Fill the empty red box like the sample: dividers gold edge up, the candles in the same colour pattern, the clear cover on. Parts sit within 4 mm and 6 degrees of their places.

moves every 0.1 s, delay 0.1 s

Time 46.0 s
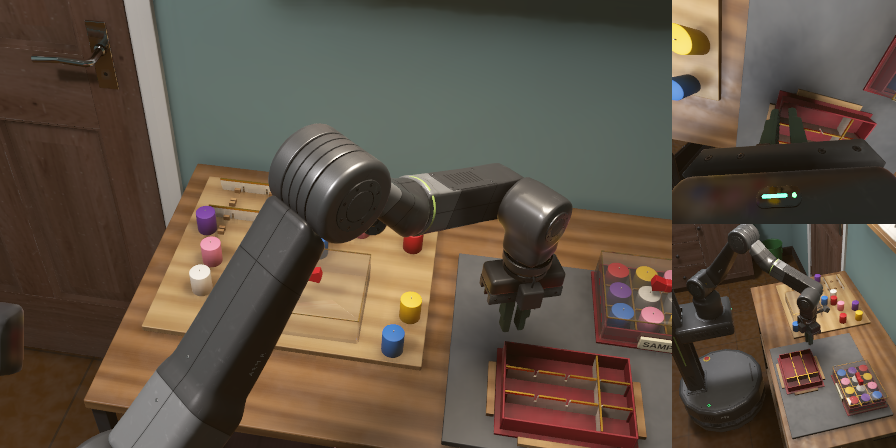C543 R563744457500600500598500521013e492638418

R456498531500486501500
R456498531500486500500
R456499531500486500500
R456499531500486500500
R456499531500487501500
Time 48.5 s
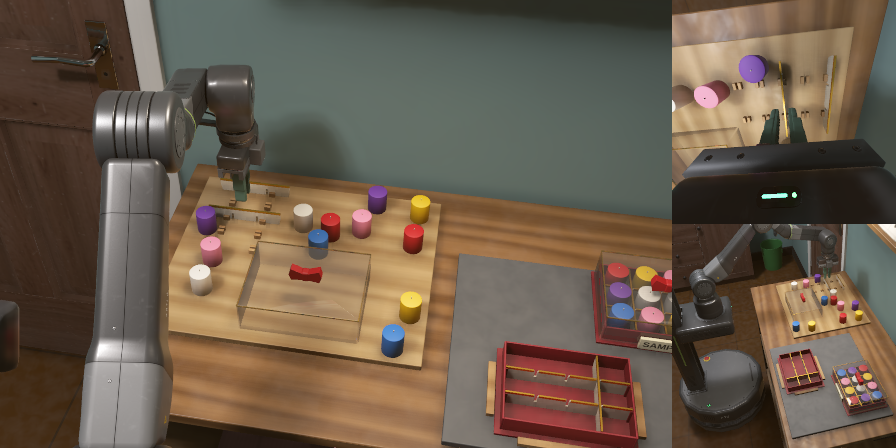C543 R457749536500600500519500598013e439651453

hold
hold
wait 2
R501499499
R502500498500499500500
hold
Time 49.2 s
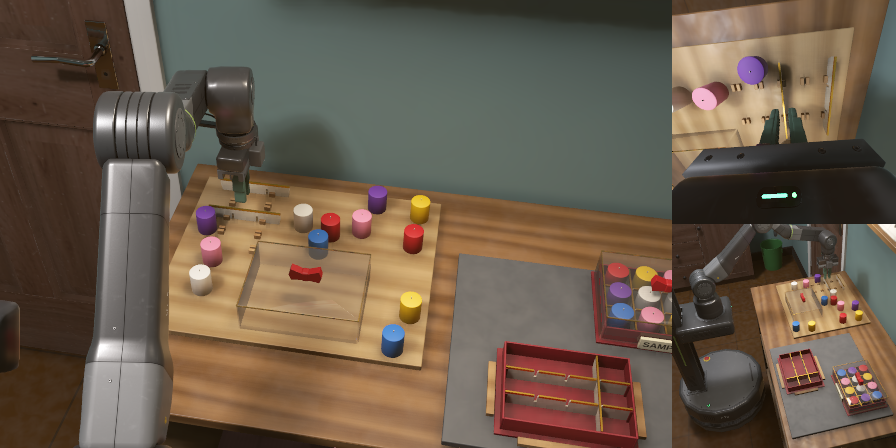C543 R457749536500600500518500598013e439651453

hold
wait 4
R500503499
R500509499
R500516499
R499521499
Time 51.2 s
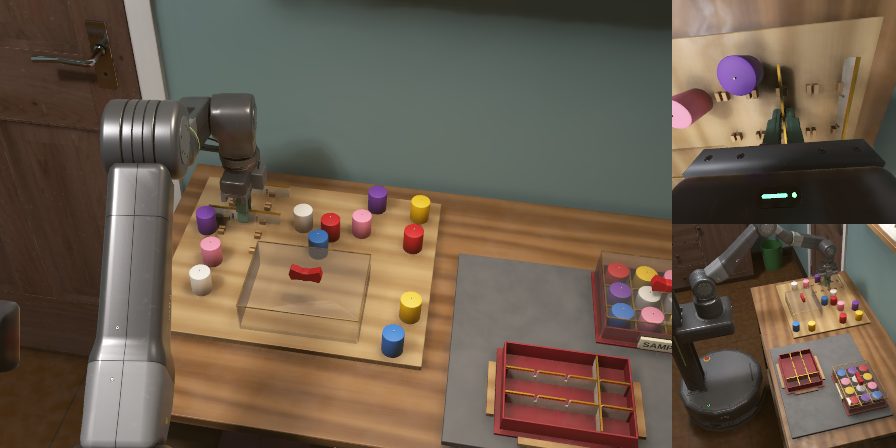C543 R457762536500600500518500598002e439657457

hold
hold
R500492499
R501483499
R503471497500501500500
R508464493500503500500
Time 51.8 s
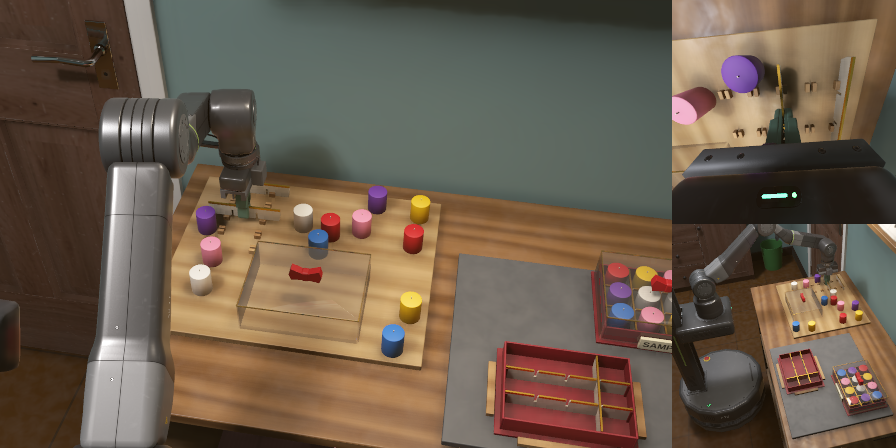C543 R457757535500600500518500598002e439653455

R520467483500507500500
R532476474500511500500
R539487468500514500500
R542495466500515500500
R543498466500515500500
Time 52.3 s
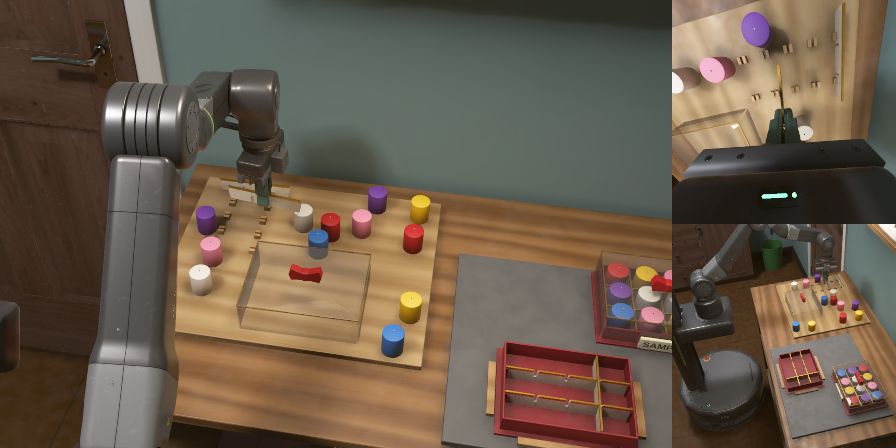C543 R472744523500600500536500593002e448641444

R543498466500514500500
R543499465499514500500
R543499465499515500500
R543499465500515499500
R542499465500515499500
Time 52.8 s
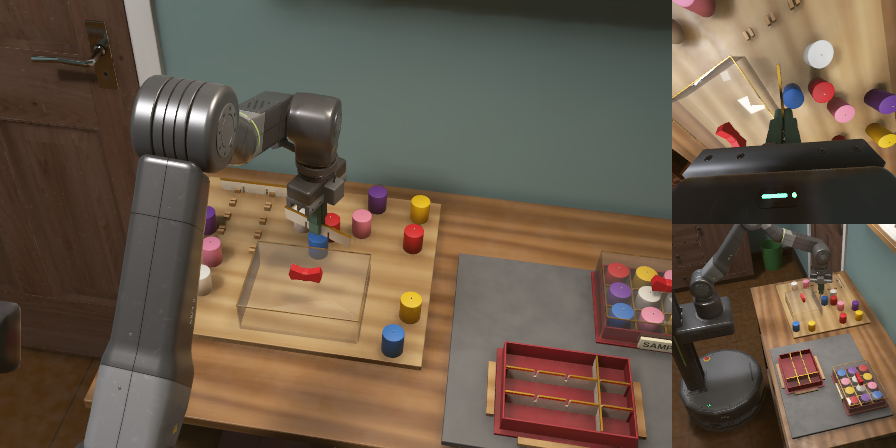C543 R499744503500600500563500577002e460635435

R542498466500515500500
R542498466500515500500
R542499465500515500500
R543499466500515499500
R543499466499515499500
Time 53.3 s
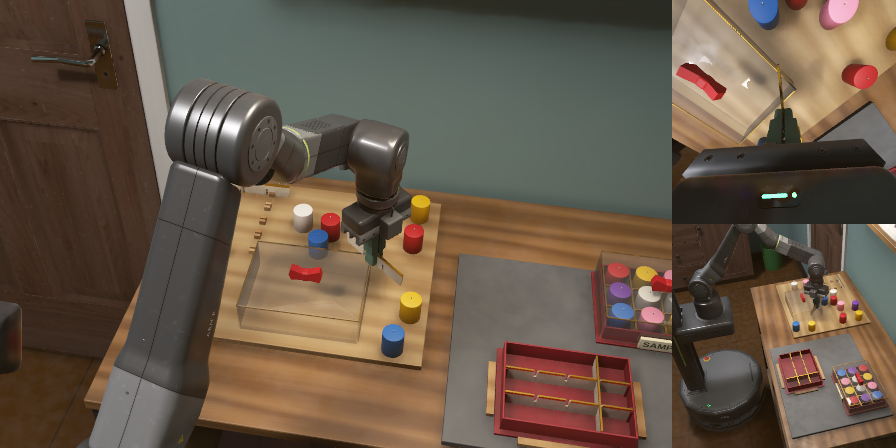C543 R521744486499600501581500558002e472632427

R542499465499514500500
R542499465500514500500
R542498466500515499500
R542498466500515499500
R542499466500515500500
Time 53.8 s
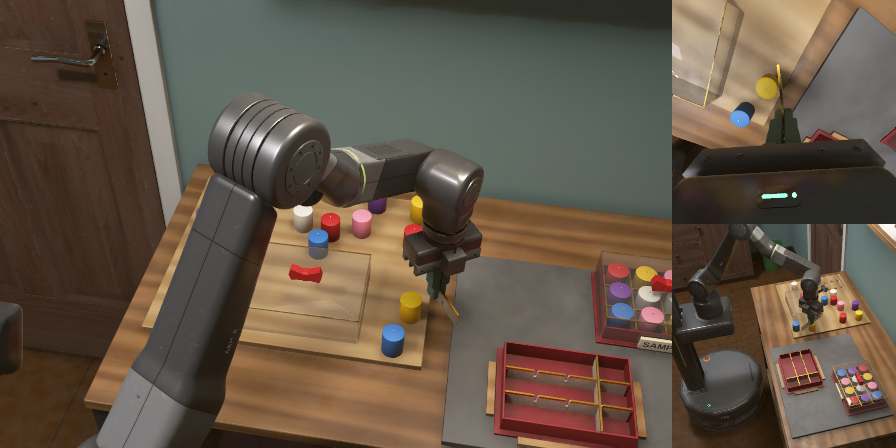C543 R547743465500600500595500530002e484634419

R542499466500515500500
R542499466499515499500
R541498465499515499500
R541499466500514500500
R541500466500514500500
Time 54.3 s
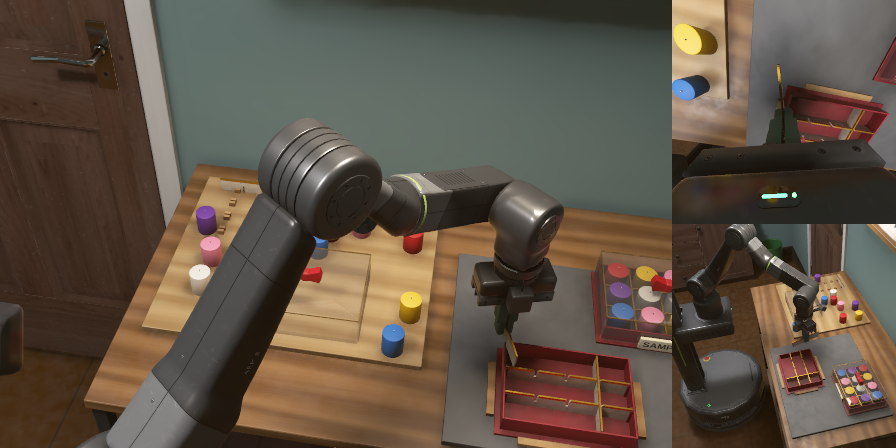C543 R571743446500600500600500502002e498638412

R540503468500514500500
R533507473500512499500
R524511479500509499500
R514511488500505499500
R505510495
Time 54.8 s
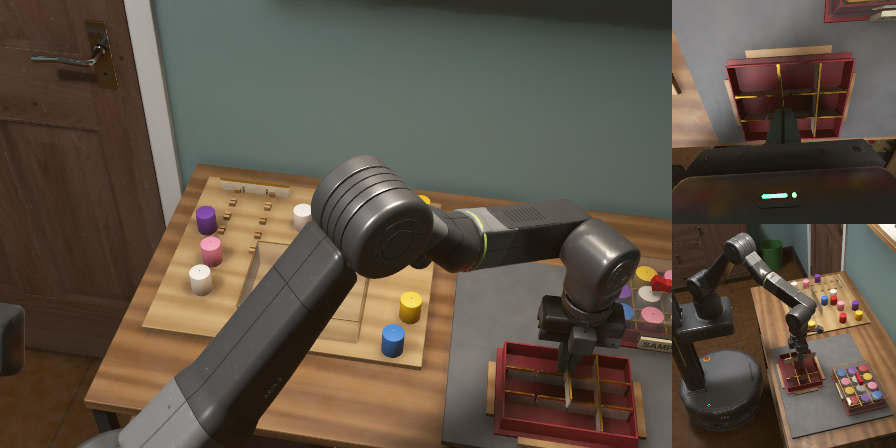C543 R587747433500600500598500483002e509646407

R500505498
hold
hold
R499499499500501500500
hold
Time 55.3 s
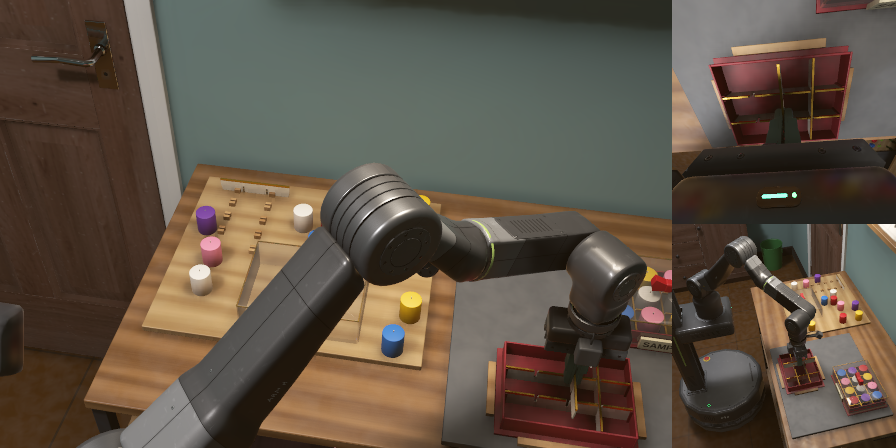C543 R588750433500600500598500482002e510647408

hold
R499499500
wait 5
R498498500
hold
hold
hold
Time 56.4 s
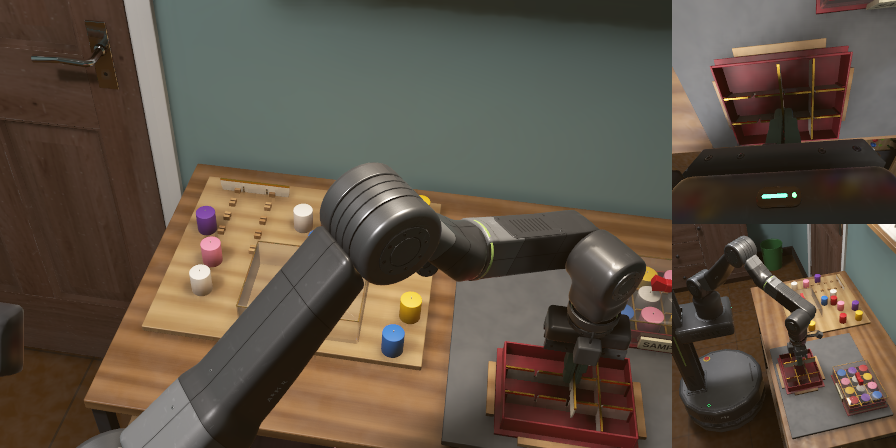C543 R588749433500600500598500481002e510646408

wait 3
R499504499
R499509499
R499512499
R499513499
R499514499
R499513499
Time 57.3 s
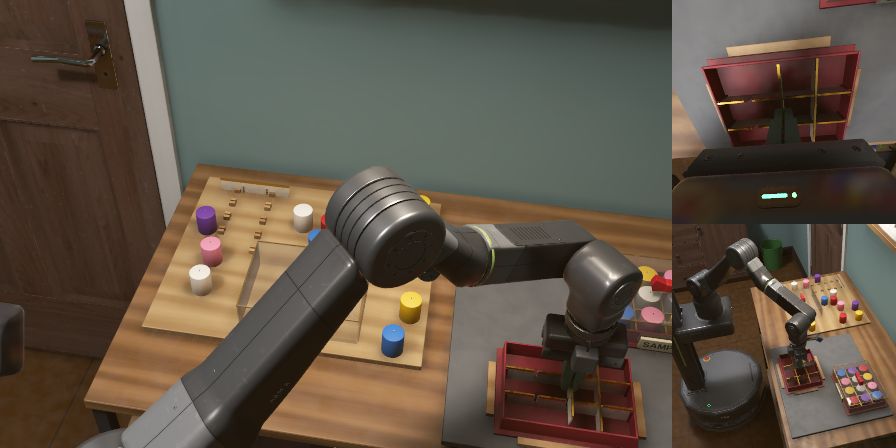C543 R588757433500600500598500481002e512650409

R499511499
R499509500
hold
hold
R499499499
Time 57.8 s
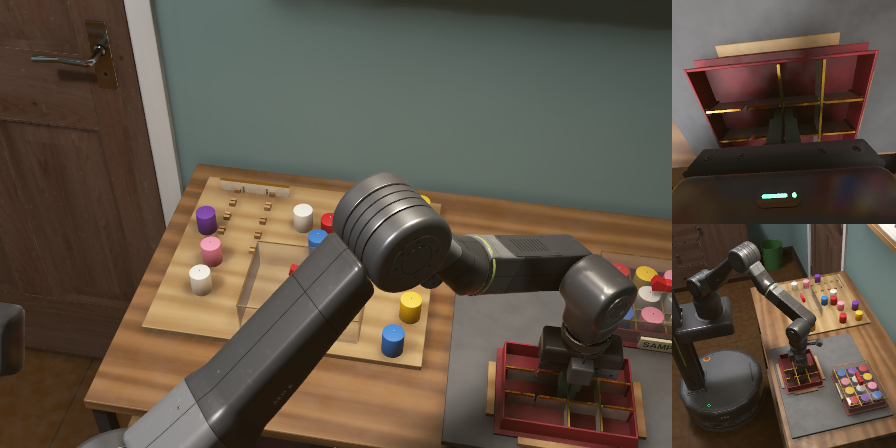C543 R587761433500600500598500481002e513651410

hold
R499499499500500500514
hold
hold
hold
hold
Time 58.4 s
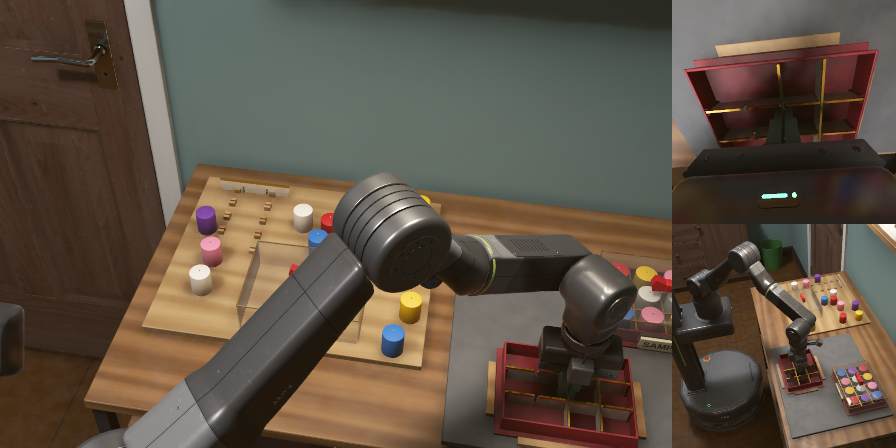C543 R587761433500600500598500481009e513651409

hold
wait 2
R499492500
R498484500
R494474504500498500500
R488469510500496500500
